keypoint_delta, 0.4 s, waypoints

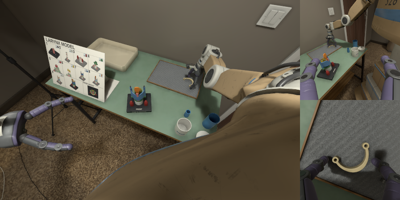R 277 639 559, -18 98 1, 4 0 100, 92, tips 0 -54 146, 0 54 147. L -235 326 136, 92 28 29, 29 4 -96, 126, tips 0 75 146, 0 -74 147. Base. Camera 667, 0 84 54, 100 0 0

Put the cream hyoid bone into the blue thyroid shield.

R500502500500501496500500505t500500500i500500500 L500500500500500500500500500 B500500500
